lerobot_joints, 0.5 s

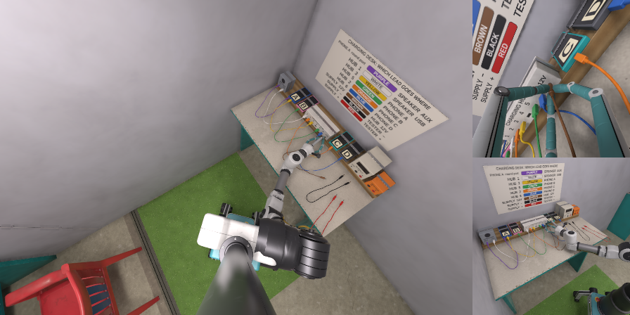R joints 11 -11 16 71 -96 -26 -92, 693 -386 59, 76 -60 -24, -19 14 -97, 5, tips 0 -9 198, 7 5 198, -7 4 199. Torso joints 487. Base. Camera 28 11 1141, 35 9 -93, 24 -97 0
{"j1.pos": 11.0, "j2.pos": -10.7, "j3.pos": 16.0, "j4.pos": 70.6, "j5.pos": -95.5, "j6.pos": -26.3, "j7.pos": -92.2, "grip.pos": 3, "thumb_x.pos": 0.0, "thumb_y.pos": -9.3, "thumb_z.pos": 197.9, "index_x.pos": 7.4, "index_y.pos": 5.1, "index_z.pos": 198.5, "middle_x.pos": -7.3, "middle_y.pos": 3.9, "middle_z.pos": 198.6, "t1.pos": 487.3, "forward.pos": 0.0, "left.pos": 0.0, "turn_left.pos": 0.0}

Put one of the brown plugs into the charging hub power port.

{"j1.pos": 10.8, "j2.pos": -10.7, "j3.pos": 16.0, "j4.pos": 70.9, "j5.pos": -95.5, "j6.pos": -26.3, "j7.pos": -92.2, "grip.pos": 3, "thumb_x.pos": 0.0, "thumb_y.pos": -10.1, "thumb_z.pos": 197.8, "index_x.pos": 8.4, "index_y.pos": 5.4, "index_z.pos": 198.5, "middle_x.pos": -8.5, "middle_y.pos": 4.2, "middle_z.pos": 198.7, "t1.pos": 487.3, "forward.pos": 0.2, "left.pos": -0.1, "turn_left.pos": 0.0}
